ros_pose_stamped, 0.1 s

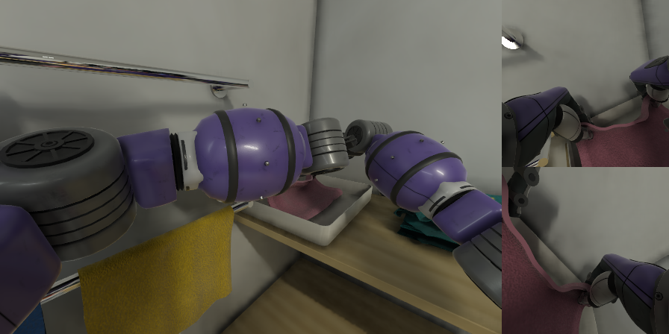R 790 -178 1211, 53 -5 -85, 70 59 41, 0, tips 15 39 126, 23 50 126, 8 51 126, -10 43 56. L 659 -58 1224, 53 -5 -85, -70 -59 -41, 0, tips 14 -36 126, 23 -49 125, 7 -49 126, -10 -43 55. Base. Head 0 15. Camera 167 0 1396, 97 0 -26, 0 -100 0
right_pose: {position: {x: 0.7904, y: -0.1785, z: 1.2113}, orientation: {x: 0.442, y: 0.853, z: 0.105, w: 0.256}}
right_gripper: {position: 0.0000}
right_thumb: {thumb_x: 0.0150, thumb_y: 0.0387, thumb_z: 0.1256}
right_index: {index_x: 0.0229, index_y: 0.0501, index_z: 0.1257}
right_middle: {middle_x: 0.0076, middle_y: 0.0509, middle_z: 0.1258}
right_ring: {ring_x: -0.0101, ring_y: 0.0427, ring_z: 0.0559}
left_pose: {position: {x: 0.6593, y: -0.0582, z: 1.2243}, orientation: {x: -0.854, y: 0.441, z: -0.256, w: 0.105}}
left_gripper: {position: 0.0000}
left_thumb: {thumb_x: 0.0136, thumb_y: -0.0356, thumb_z: 0.1257}
left_index: {index_x: 0.0233, index_y: -0.0491, index_z: 0.1254}
left_middle: {middle_x: 0.0069, middle_y: -0.0487, middle_z: 0.1261}
left_ring: {ring_x: -0.0100, ring_y: -0.0429, ring_z: 0.0554}
base: {forward: 0.0000, left: 0.0000, turn_left: 0.000}
head: {pan: 0.000, tilt: 0.262}

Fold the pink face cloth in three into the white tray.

right_pose: {position: {x: 0.7955, y: -0.1734, z: 1.2043}, orientation: {x: 0.442, y: 0.853, z: 0.107, w: 0.257}}
right_thumb: {thumb_x: 0.0173, thumb_y: 0.0616, thumb_z: 0.1168}
right_index: {index_x: 0.0210, index_y: 0.0407, index_z: 0.1221}
right_middle: {middle_x: 0.0056, middle_y: 0.0410, middle_z: 0.1206}
right_ring: {ring_x: -0.0101, ring_y: 0.0422, ring_z: 0.0560}
left_pose: {position: {x: 0.6643, y: -0.0532, z: 1.2173}, orientation: {x: -0.853, y: 0.441, z: -0.256, w: 0.108}}
left_thumb: {thumb_x: 0.0168, thumb_y: -0.0591, thumb_z: 0.1176}
left_index: {index_x: 0.0206, index_y: -0.0396, index_z: 0.1218}
left_middle: {middle_x: 0.0049, middle_y: -0.0385, middle_z: 0.1209}
left_ring: {ring_x: -0.0100, ring_y: -0.0421, ring_z: 0.0561}
base: {forward: -0.0002, left: 0.0000, turn_left: 0.000}
head: {pan: 0.001, tilt: 0.264}
